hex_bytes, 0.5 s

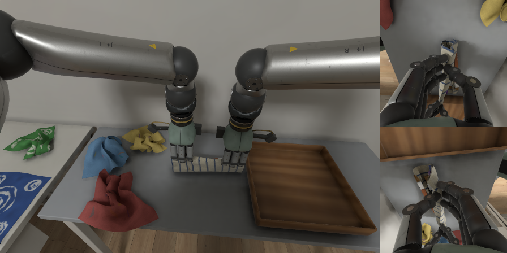R 126 452 360, -1 100 0, -10 0 -100, 0, tips 0 -14 144, 23 -4 145, 0 2 148, -23 -2 145. L -20 457 386, 1 100 0, 10 0 100, 0, tips 0 10 145, 23 0 145, 0 -7 148, -23 1 145. Base. Camera 550, 0 66 76, 100 0 0

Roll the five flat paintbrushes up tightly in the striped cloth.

8068207E1800800800FFF80080080080080080080080080080080080080B7F97E3800800800FFF800800800800800800800800800800800800800800800
